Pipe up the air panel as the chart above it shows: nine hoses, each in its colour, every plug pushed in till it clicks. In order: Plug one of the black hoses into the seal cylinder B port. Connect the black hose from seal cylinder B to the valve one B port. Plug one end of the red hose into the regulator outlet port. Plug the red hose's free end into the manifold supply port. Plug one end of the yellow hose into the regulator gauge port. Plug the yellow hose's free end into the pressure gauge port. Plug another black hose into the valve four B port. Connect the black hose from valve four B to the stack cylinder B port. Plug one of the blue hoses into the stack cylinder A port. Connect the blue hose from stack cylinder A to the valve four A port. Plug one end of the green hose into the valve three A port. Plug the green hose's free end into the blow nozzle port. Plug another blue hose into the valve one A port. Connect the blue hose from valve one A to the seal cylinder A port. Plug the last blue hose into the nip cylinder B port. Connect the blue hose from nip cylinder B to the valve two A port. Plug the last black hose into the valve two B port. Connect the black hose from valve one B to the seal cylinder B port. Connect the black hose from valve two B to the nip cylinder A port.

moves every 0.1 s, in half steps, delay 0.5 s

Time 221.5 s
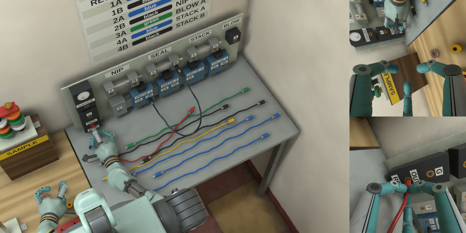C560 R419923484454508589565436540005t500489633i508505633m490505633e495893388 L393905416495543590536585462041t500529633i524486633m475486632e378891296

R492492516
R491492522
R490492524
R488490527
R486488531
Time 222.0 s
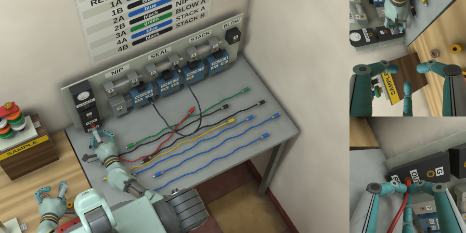C560 R419923484454508589565436540005t500489633i509505633m490505633e494892388 L393905416495543590536585462041t500529633i524486633m475486632e378891296

R486488531
R490486528
hold
hold
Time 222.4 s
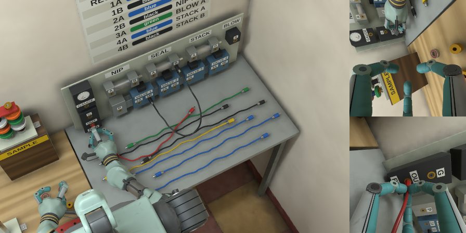C560 R418923486454508588565436540005t500489633i509505633m490505633e493892390 L393904416495543590536585462041t500529633i524486633m475486632e378891296

hold
R497490510
R504494497
R505496494
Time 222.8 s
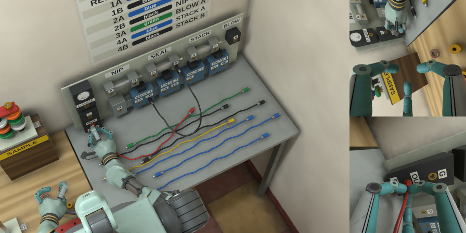C560 R417923487454509588565436540006t500489632i509505632m490505633e492891392 L393904416495543590536585462041t500529633i524486633m475486632e378891296

hold
Re508498506
Re511494517
Ri480488482m522488480e514492525
R502496496t500512490i485491486m517491484
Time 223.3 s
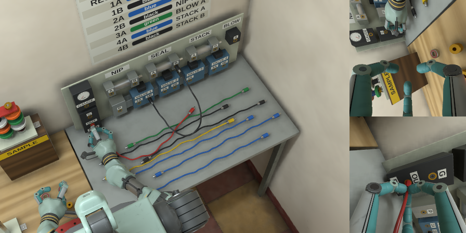C560 R417923487454509588565436540005t500489633i508505632m490505633e492891391 L393905416495543590536585462041t500529633i524486633m475486632e378891296

Rt500499496i499499494m503499493
Rt500486499i513507499m489507498
R503496495t500482502i517510501m485509500
Rt500482503i518511503m483510502
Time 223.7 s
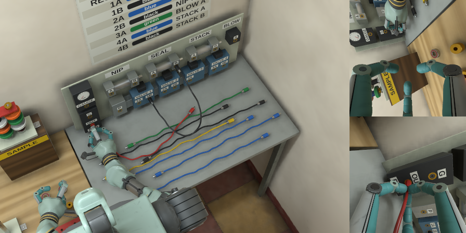C560 R418923487454508589565436540005t500489633i508505632m490505633e493891391 L392905416495543590536585462041t500529633i524486633m475486632e378891296

Rt500492501i509506502m491505502
Rt500498499i503502500
Rt500501499
hold
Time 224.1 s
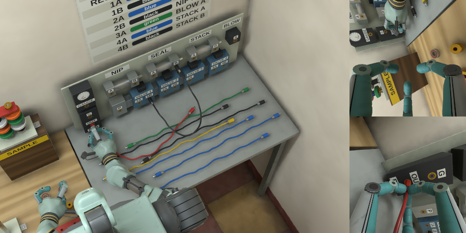C560 R418923487454508589566436540008t500486631i509505629m490506630e495890393 L393905416495543590536585462041t500529633i524486633m475486632e378891296

hold
hold
hold
hold
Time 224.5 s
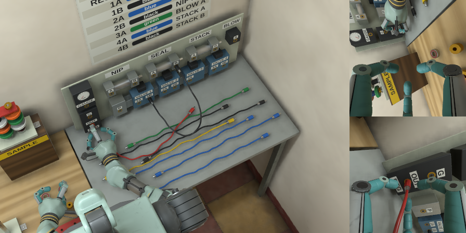C560 R418923486454508589565436540043t500470633i525515633m475514633e495891393 L393905416495543590536585462041t500529633i524486633m475486632e378891296

hold
R505496496
R507496490
R513496480
R517494468
R524488454
R531478442
R536472431e546524429
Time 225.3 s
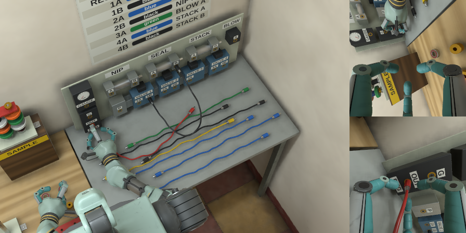C560 R418923486454508589565436540042t500471633i525515632m475514633e495891393 L393905416495543590536585462041t500529633i524486633m475486632e378891296

R538468427e548520426
R534470436e543516436
R528474451e531510451
R518482471e518506471
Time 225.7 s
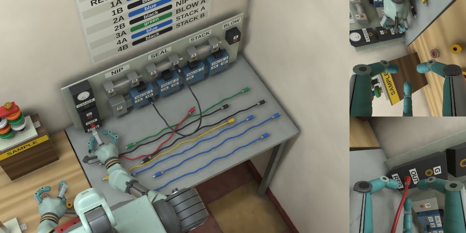C560 R421922481454508588565436540042t500471633i525515632m475514633e498893388 L393905416495543590536585462041t500529633i524486633m475486632e378891296

R510490485e507502486
hold
hold
R501496498
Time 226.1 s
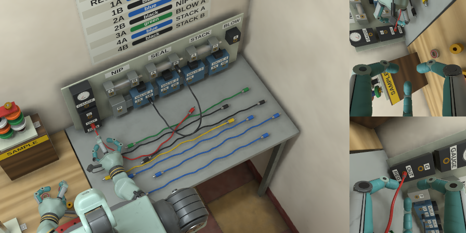C560 R426918471454508588565436540042t500471633i525515632m475514633e505896376 L393905416495543590536585462041t500529633i524486633m475486632e378891296

hold
hold
R498496495504498497500
R491494491508496493500
R483492484515490488500
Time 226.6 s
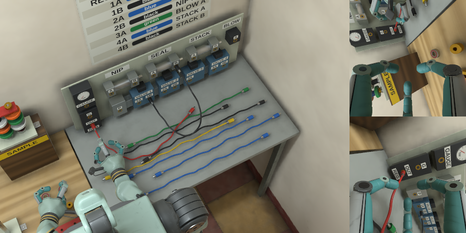C560 R428917468454508589565436540042t500471633i525515632m475514633e508897372 L393905416495543590536585462041t500529633i524486633m475486632e378891296

R474488480523486483500
R467486473530482477500
R462484469535480473500
R460482468536480469500
R461482466536478469500
R463482467535478469500
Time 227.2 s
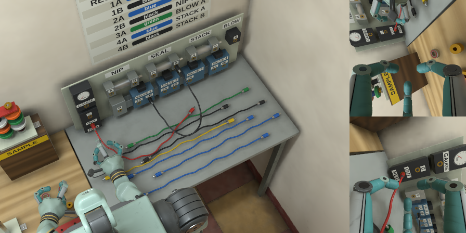C560 R426916467452506588562431538042t500471633i525515632m475514633e508897372 L393905416495543590536585462041t500529633i524486633m475486632e378891296

R469482468535478469500
R486480470532478465500
R502480471529478463500
R520480474523478460500
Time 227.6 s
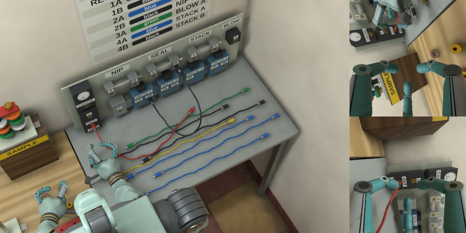C560 R420914462443498582546417530042t500471633i525515632m475514633e510896376 L393905416495543590536585462041t500529633i524486633m475486632e378891296

R533478477521478459500
R540476476521478457500
R544474476521478457500
R547476475521478457500
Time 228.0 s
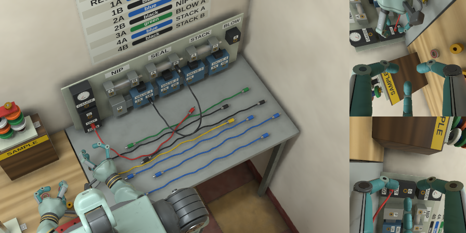C560 R415911457433495574527405518042t500471633i525515632m475514633e512896378 L393905416495543590536585462041t500529633i524486633m475486632e378891296

R548480478521478457500
R548482478519478456500
R547480480519478456500
R548480478519480456500e534496500
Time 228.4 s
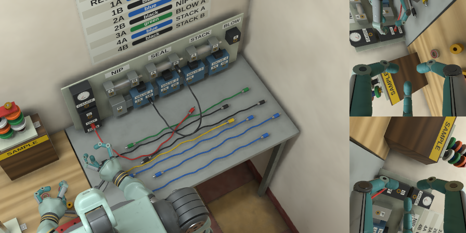C560 R418909453425501566506401509042t500471633i525515632m475514633e516897371 L393905416495543590536585462041t500529633i524486633m475486632e378891296

R548478478519480456500e540494510
R543478478519480456500e543492518
R543476478519478456500e549490528
R543478478519478456500e550488533
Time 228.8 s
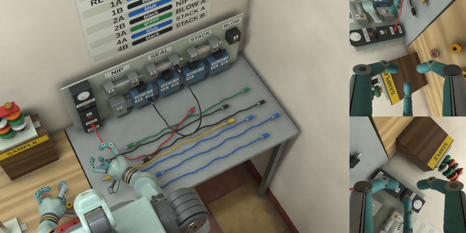C560 R426905449419515556479402495042t500471633i525515632m475514633e515898360 L393905416495543590536585462041t500529633i524486633m475486632e378891296

R547478480519478456500e553486537
R553484485517480455500
R563488492515482454500
R577498504509484453500
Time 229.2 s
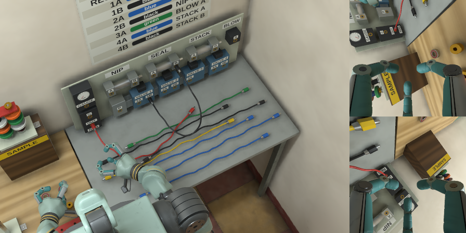C560 R433903446418530549457412482042t500471633i525515632m475514633e522897360 L393905416495543590536585462041t500529633i524486633m475486632e378891296

R591506516506486451500
R601514526502488449500e579454578
R606518531500490448500e575450576
R608520532499490450500e569446570
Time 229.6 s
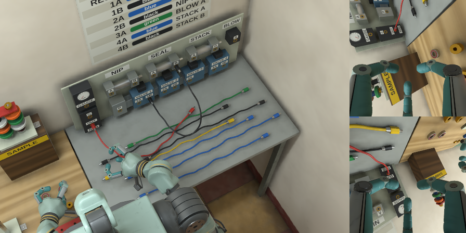C560 R441900442422545544439427468042t500471633i525515632m475514633e530895365 L393905416495543590536585462041t500529633i524486633m475486632e378891296

R607520534499490450500e566444569
R601520531498492452500e559444560
R592516528499492454500e547450552
R573512520499494463500
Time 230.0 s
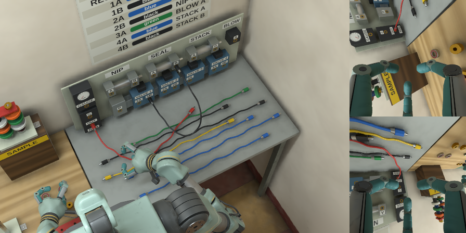C560 R456902445434564540425447460042t500471633i525515632m475514633e542889376 L393905416495543590536585462041t500529633i524486633m475486632e378891296

R553508515501496473500
R530504507
R515500501
hold
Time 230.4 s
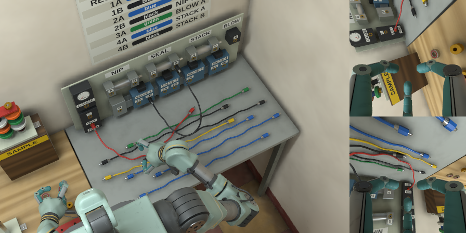C560 R473907450452580537416469456042t500471633i525515632m475514633e554880386 L393905416495543590536585462041t500529633i524486633m475486632e378891296

hold
hold
hold
hold
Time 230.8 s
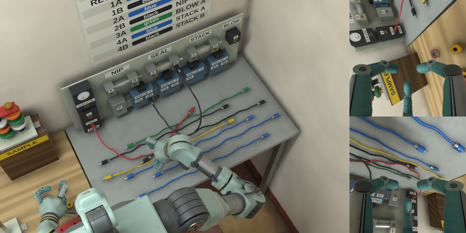C560 R482908453463586536413482454042t500471633i525515632m475514633e558875391 L393905416495543590536585462041t500529633i524486633m475486632e378891296

R496498498
hold
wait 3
R497498496
R488502493497504505500
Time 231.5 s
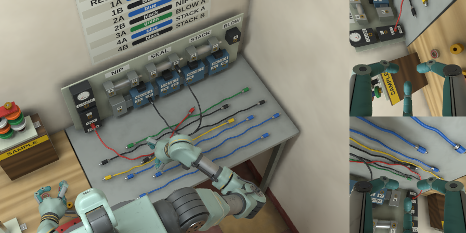C560 R482909453463586536413482454042t500471633i525515632m475514633e559874391 L393905416495543590536585462041t500529633i524486633m475486632e378891296

R472508490493514512500e484514496
R448516482490526524500e474524489
R423522475486540535500e462534482
R399524465479548548500e451544472
R378522456474556558500e439550466
R361516447469558567500e431552459
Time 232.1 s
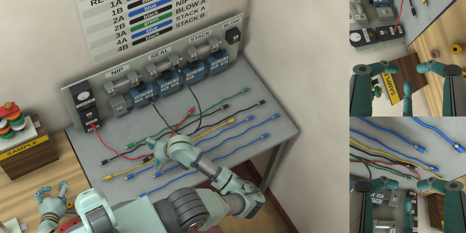C560 R481909453463586535413481455042t500471633i525515632m475514633e558875391 L393905416495543590536585462041t500529633i524486633m475486632e378891296

R348506440464560572500e424552455
R343494433462556577500e420550454
R343480429460550576500e420544454
R353470427458542575500e424538455
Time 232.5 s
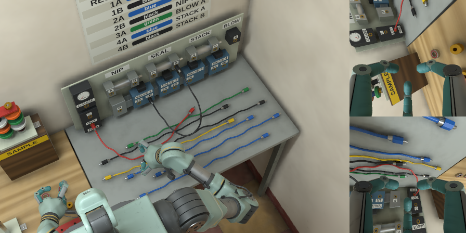C560 R471912450456582537411464473042t500471633i525515632m475514633e553879389 L393905416495543590536585462041t500529633i524486633m475486632e378891296

R366462427461534570500e431532459
R388458434466526561500e440524464
R412462444472518549500e451518472
R440468459480512534500e465510481
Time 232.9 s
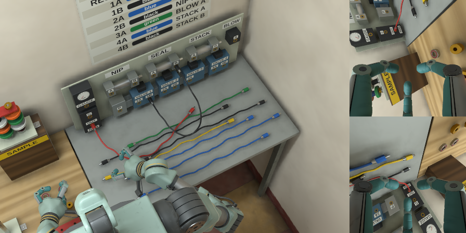C560 R444914440437566541432428514042t500471633i525515632m475514633e542888382 L393905416495543590536585462041t500529633i524486633m475486632e378891296

R466480475487506520500e480506492
Re490502497
hold
hold
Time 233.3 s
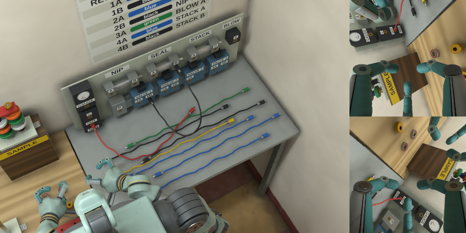C560 R422908429423549542468415541042t500471633i525515632m475514633e530894375 L393905416495543590536585462041t500529633i524486633m475486632e378891296

hold
hold
hold
R504498500
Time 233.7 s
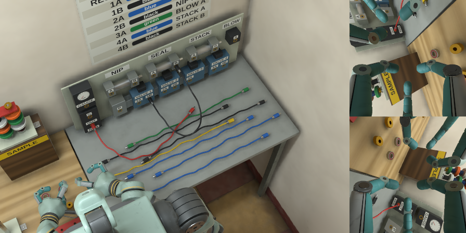C560 R416905425420543541480415549042t500471633i525515632m475514633e526895372 L393905416495543590536585462041t500529633i524486633m475486632e378891296

hold
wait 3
B500498500
B500490500
B500479500
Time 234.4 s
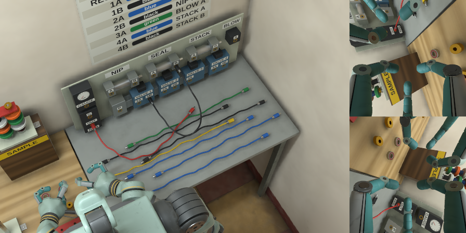C560 R416905425419543541480415549042t500471633i525515632m475514633e526895372 L393905416495543590536585462041t500529633i524486633m475486632e378891296

B500467500
B500457500
B500448500
B500441501
B500435501
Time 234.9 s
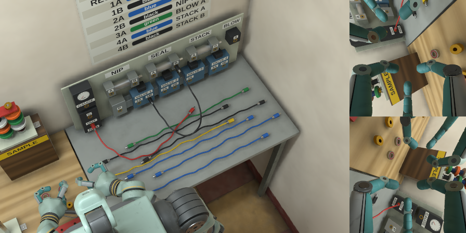C560 R417905426420543541480415548042t500471633i525515632m475514633e527895373 L393905416495543590536585462041t500529633i524486633m475486632e379891296

B500431501
B500430500
B500430500
B500432500
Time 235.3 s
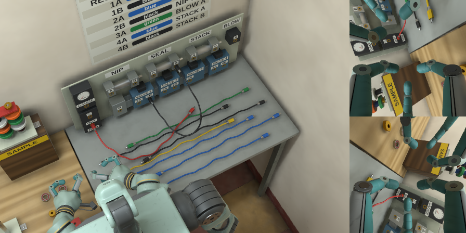C560 R431905433420543541480415548042t500471633i525515632m475514633e542895380 L408905424495543590536585462041t500529633i524486633m475486632e394891304

B501436501
B501443501
B500451500
B500460500
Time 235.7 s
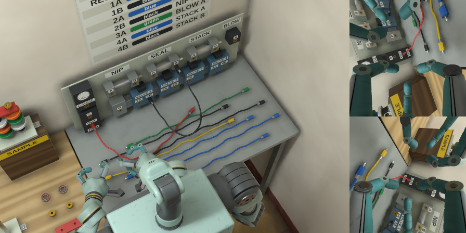C560 R455905446419543541480415548042t500471633i525515632m475514633e565895393 L431905436495543590536585462041t500529633i524486633m475486632e417891316

B500471500
B500482500
hold
hold
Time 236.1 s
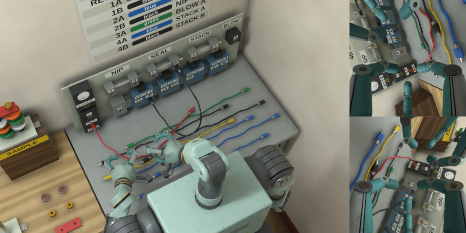C560 R478905458419542541480415549042t500471633i525515632m475514633e587895405 L454905449495543590536585462041t500529633i524486633m475486632e439891328

hold
hold
hold
hold
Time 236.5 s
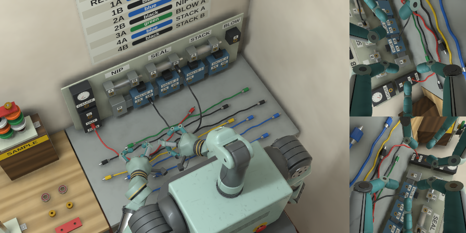C560 R489905464419542541480415549042t500471633i525515632m475514633e598895411 L466905455495543590536585462041t500529633i524486633m475486632e451891334

R510498503502500496500
R513498505503500490500
R522498509505502482500
R533498515507502474500
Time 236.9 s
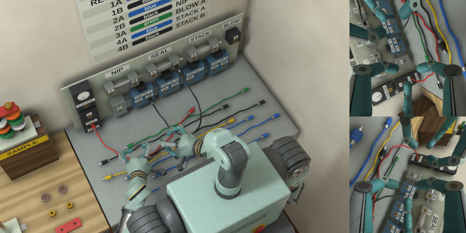C560 R488905464419543541480415548042t500471633i525515632m475514633e599895411 L465905454495543590536585462041t500529633i524486633m475486632e451891334

R543498521510504464500
R554500526514504457500
R558500531514504453500
R562500533515504451500
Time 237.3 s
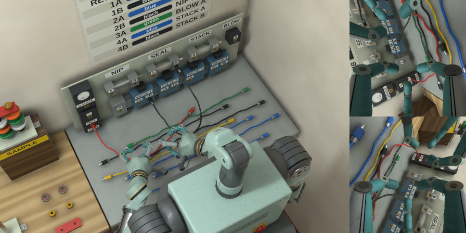C560 R490905464420544541478415548042t500471633i525515632m475514633e599895411 L465905455495543590536585462041t500529633i524486633m475486632e451891334

R562500533515504451500
R563502531516506449500
R563502531516506449500
R563502531514506448500
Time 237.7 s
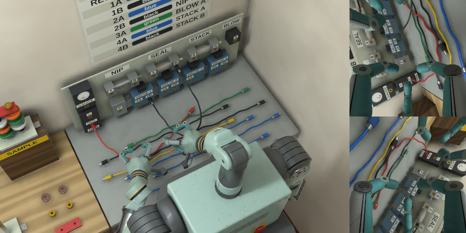C560 R496905467429554545465418544042t500471633i525515632m475514633e599894414 L465905454495543590536585462041t500529633i524486633m475486632e451891334

R562502533514504448500
R562502533513504450500
R562506533510500456500
R562508533507494461500
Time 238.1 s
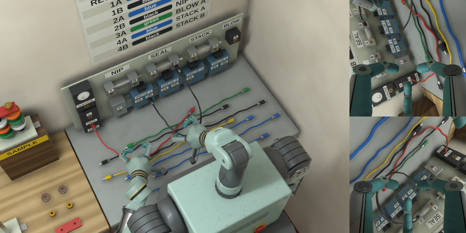C560 R506906473447567551444426539042t500471633i525515632m475514633e597894419 L465905454495543590536585462041t500529633i524486633m475486632e451891334

R561512535502484471500e545478544
R561516535494476481500e571466554
R560520536486468492500
R560522536478462499500
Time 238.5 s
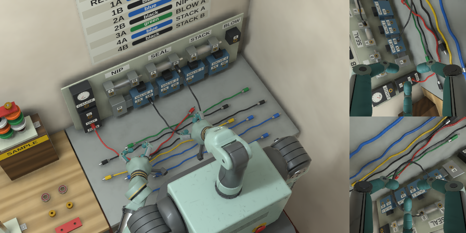C560 R517907479468575558427442535042t500471633i525515632m475514633e594894421 L465905454495543590536585462041t500529633i524486633m475486632e451891334

R559524538475458505500
R559524538474456507500
R557524537473456508500
R557522537473456508500
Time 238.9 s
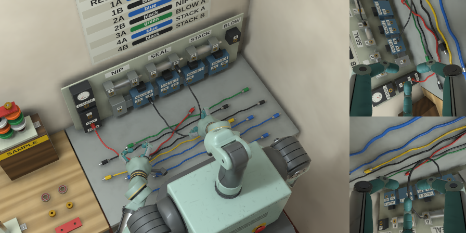C560 R526909484479579558415456529042t500471633i525515632m475514633e599891426 L465905454495543590536585462041t500529633i524486633m475486632e451891334

R556524539473456508500
R556524539474456507500
R551524541474456507500e514454546
R542522540475456505500e491470547
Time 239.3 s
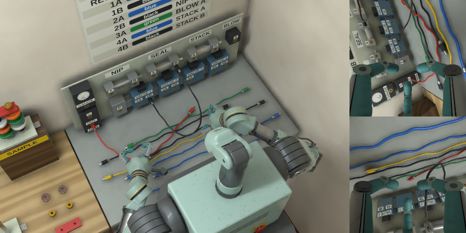C560 R535914490467585542410458515042t500471633i525515632m475514633e616881436 L465905455495543590536585462041t500529633i524486633m475486632e451891334

R519522542478458499500
R492520545483462493500
R453518550491466484500
R422516554496470473500
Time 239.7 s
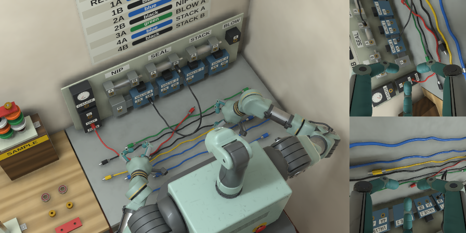C560 R544919496456588519410456499042t500471633i525515632m475514633e628869444 L465905455495543590536585462041t500529633i524486633m475486632e451891334

R395514557502474467500
R380512559506476463500
R382510555507480465500
R396506547508482468500
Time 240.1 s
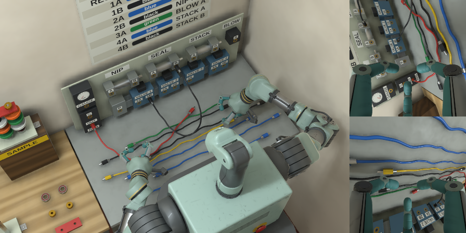C560 R549923502454589497413454485042t500471633i525515632m475514633e624865453 L466905455495543590536585462041t500529633i524486633m475486632e451891334

R420504535506486476500
R445502523505490482500
R468500513
R486498504503498495500
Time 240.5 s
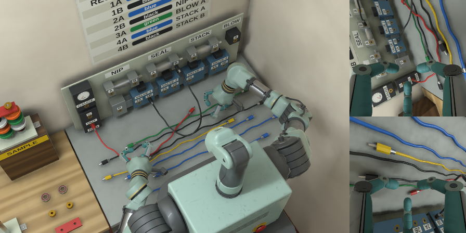C560 R535926512469594489410467471042t500471633i525515632m475514633e601865465 L465905455495543590536585462041t500529633i524486633m475486632e451891334

hold
hold
hold
hold
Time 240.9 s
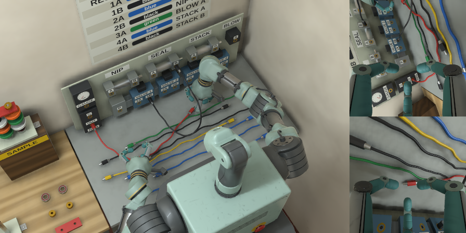C560 R521928519484598490409482462042t500471633i525515632m475514633e577860472 L465905455495543590536585462041t500529633i524486633m475486632e451891334

hold
R500496496
hold
hold
